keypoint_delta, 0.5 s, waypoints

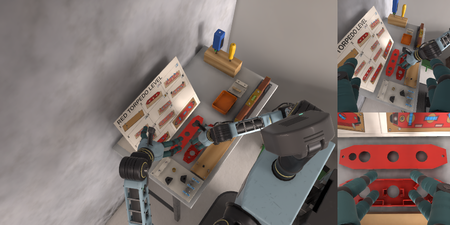R 95 1362 607, -38 88 29, 61 0 80, 51, tips 19 -33 131, 19 34 131, -19 34 131, -19 -34 131. L -57 1024 456, 32 63 70, 93 -9 -35, 112, tips 19 66 131, 19 -66 131, -19 -66 131, -19 66 131. Base. Camera 2204, -3 88 48, 100 3 0

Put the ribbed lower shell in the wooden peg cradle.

R498518499503500506498500498t500500499i500500500m500500500r500500500 L500500500 B500500500
